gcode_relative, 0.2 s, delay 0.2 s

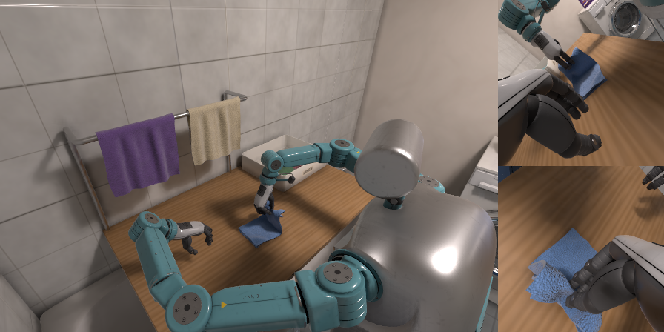R 524 7 89, -3 -40 -92, 7 91 -40, 5, tips 12 32 126, 21 51 126, 4 52 126. L 545 315 103, -2 -23 -97, 6 97 -23, 36, tips 15 -21 124, 21 -72 125, 4 -72 125. Base. Camera 4 574 762, 64 -57 -51, -67 -74 -1

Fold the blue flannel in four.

T1 G91 G1 X0.7 Y13.7 Z-7.9 A-3.9 B0.1 C-0.1 S0.0
T2 G91 G1 X0.0 Y0.0 Z0.0 A0.0 B0.0 C0.0 S36.1
